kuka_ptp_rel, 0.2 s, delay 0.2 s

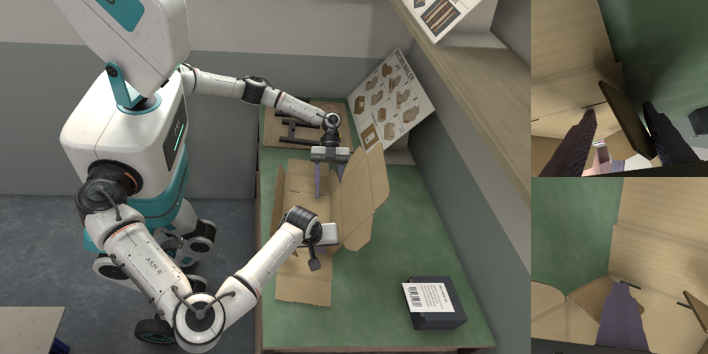R joints 79 44 -85 100 -107 63 -32, 561 -137 45, 36 27 -89, -93 5 -36, 0. L joints 66 28 -72 48 -52 70 -96, 598 82 23, 1 -84 -55, 99 -7 12, 62. Torso joints 305. Base. Camera 372 -629 897, 1 66 -75, 100 6 6

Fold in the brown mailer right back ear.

R: PTP_REL {A1 0.02, A2 -0.54, A3 -0.06, A4 -0.17, A5 -0.25, A6 0.19, A7 0.32}
R: GRIP(0.3)
